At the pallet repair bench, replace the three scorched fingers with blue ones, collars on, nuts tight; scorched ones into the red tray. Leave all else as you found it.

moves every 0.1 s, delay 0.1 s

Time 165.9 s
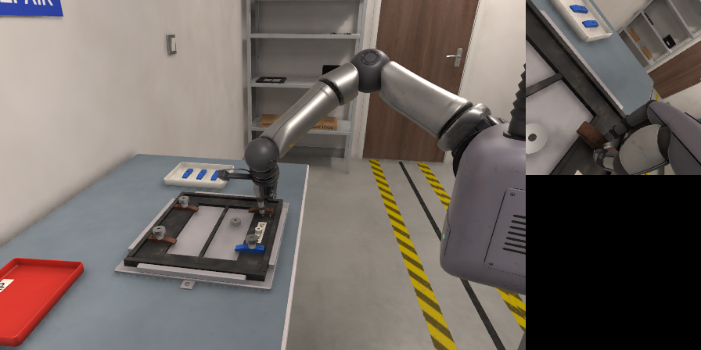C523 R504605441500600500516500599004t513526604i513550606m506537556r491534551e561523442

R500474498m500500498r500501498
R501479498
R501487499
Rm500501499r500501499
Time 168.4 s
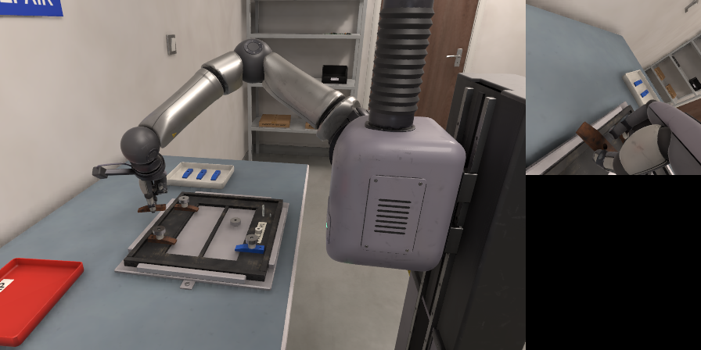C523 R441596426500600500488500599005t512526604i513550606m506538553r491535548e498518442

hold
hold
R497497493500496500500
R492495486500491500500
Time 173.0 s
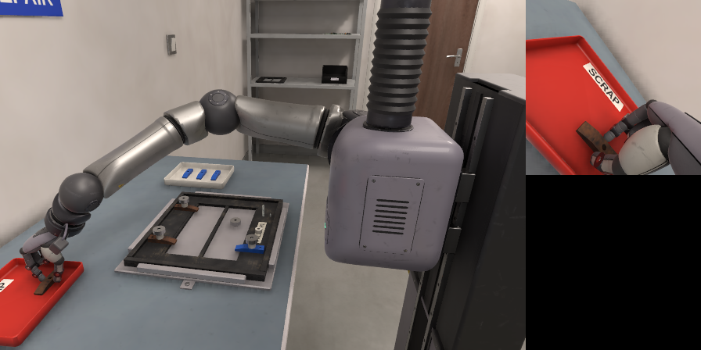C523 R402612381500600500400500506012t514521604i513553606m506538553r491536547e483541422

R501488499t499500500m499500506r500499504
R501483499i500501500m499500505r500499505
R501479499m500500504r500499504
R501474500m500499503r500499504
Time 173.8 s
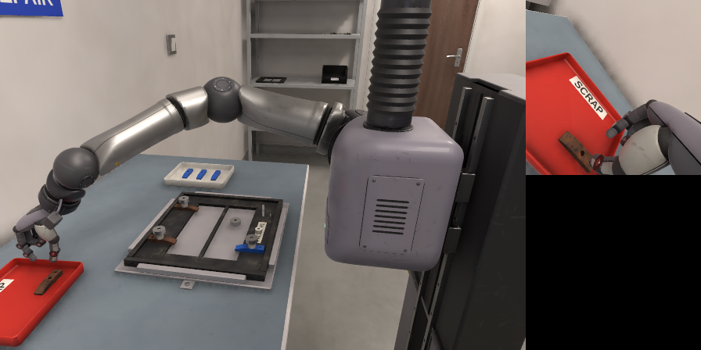C523 R402599381500600500400500506015t513520604i513559606m505536562r491534555e484535423

hold
hold
hold
hold
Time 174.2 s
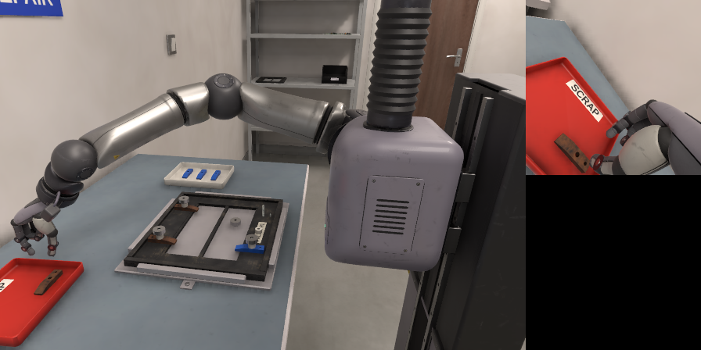C523 R402597381500600500400500506015t513520604i513559606m505536563r491534555e485534423

hold
B498494500
B494484500
B490472501
B486461501
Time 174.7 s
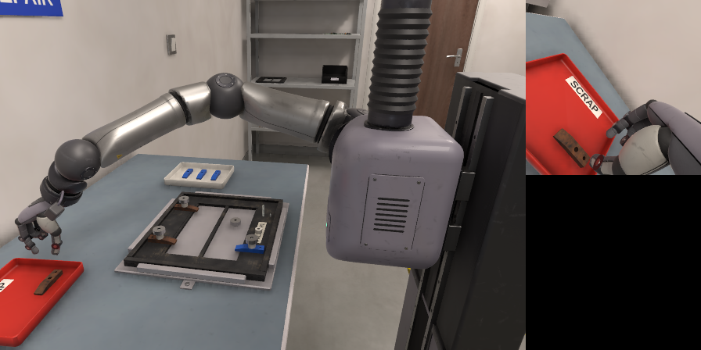C523 R404597384500600500400500506015t513520604i513559606m505536563r491534555e486534426

R502498503 B483452501
B481445500
B479440500
B478437501
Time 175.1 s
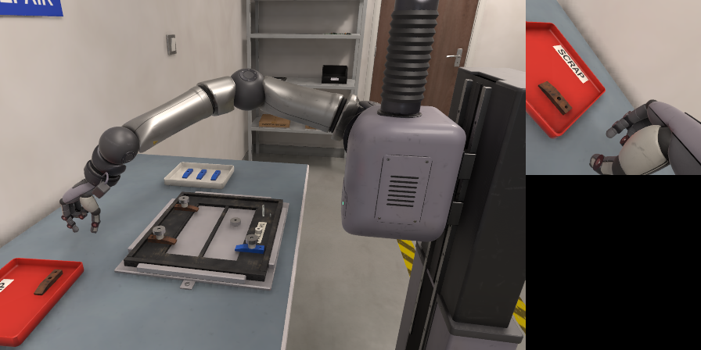C523 R415597404500600500400500506015t513520604i513559606m505536563r491534555e496533444

B478437501
B479439501
B480443501
B482449501
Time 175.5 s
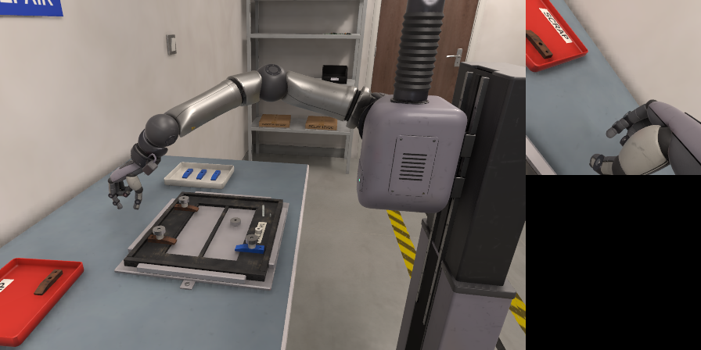C523 R428596428500600500400500506015t513520604i513559606m505536563r491534555e509534468

B485458500
B488467500
B492478500
B496490501
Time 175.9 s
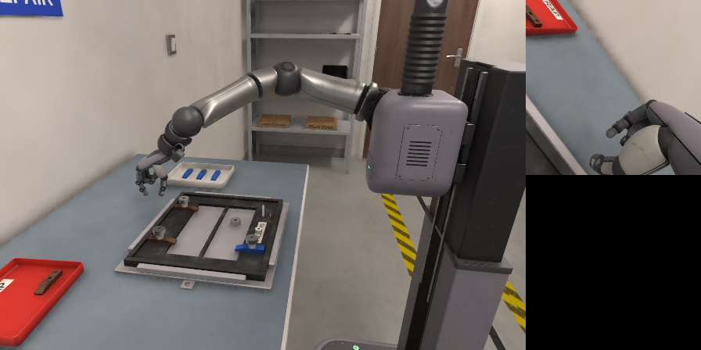C523 R437596444500600500400500505015t513520604i513559606m505536563r491534555e518534485

hold
hold
hold
hold
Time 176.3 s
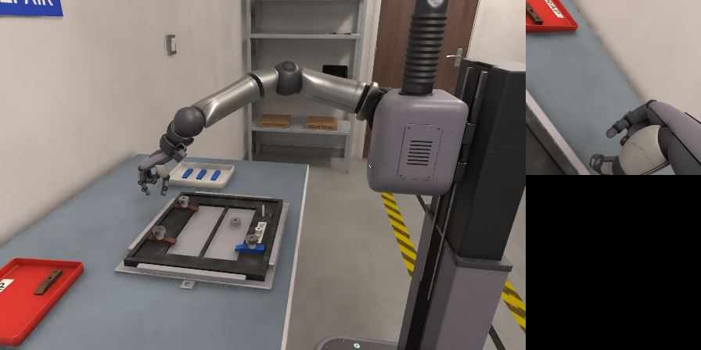C523 R437597444500600500400500505015t513520604i513559606m505536563r491534555e519534487

hold
hold
hold
R501497506
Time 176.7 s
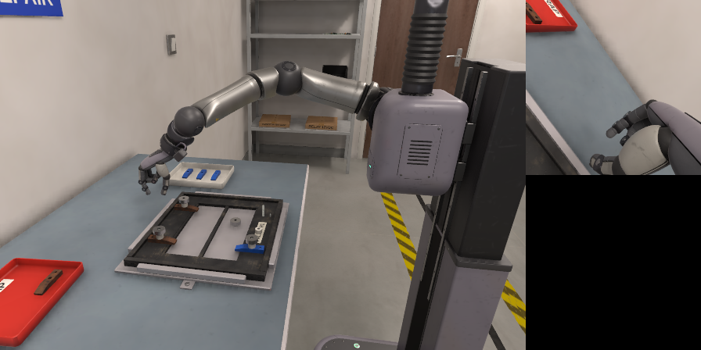C523 R437597444500600500400500505015t513520604i513559606m505536563r491534555e519534488

R502495516500501500500
R503491532
R505489546500502500500
R506488557500502500500
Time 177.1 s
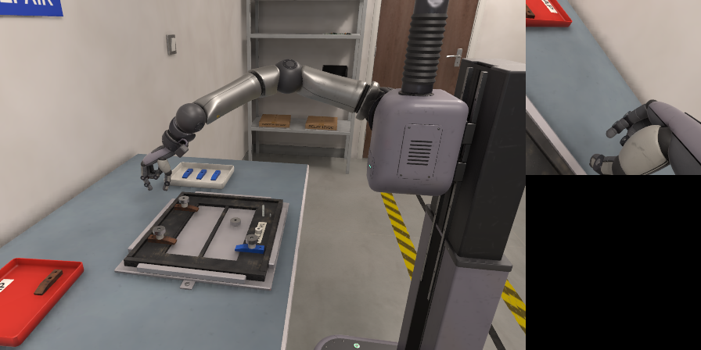C523 R437595450500600500400500506015t513520604i513559606m505536563r491534555e520533491

R506489563500503500500
R506492566500503500500
R506495567500503500500
R506504567500503500500
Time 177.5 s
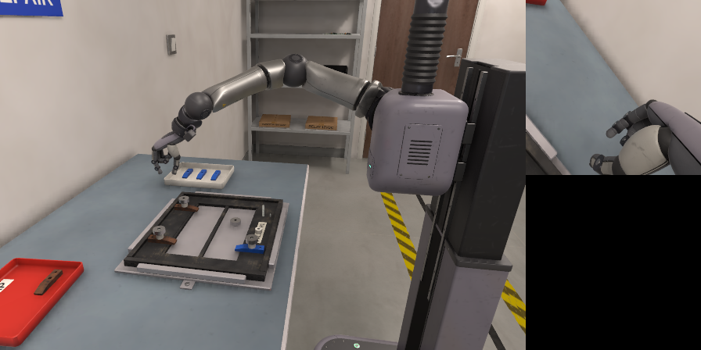C523 R439592470500600500400500509015t513520604i513559606m505536563r491534555e525530503

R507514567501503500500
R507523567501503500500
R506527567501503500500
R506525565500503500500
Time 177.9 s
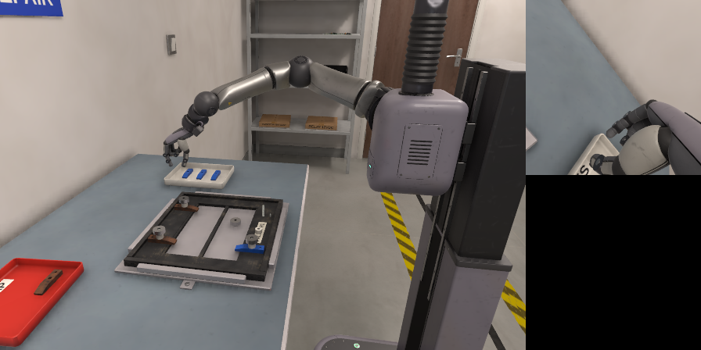C523 R440597492500600500401500512015t513520604i513559606m505536563r491534555e531533515

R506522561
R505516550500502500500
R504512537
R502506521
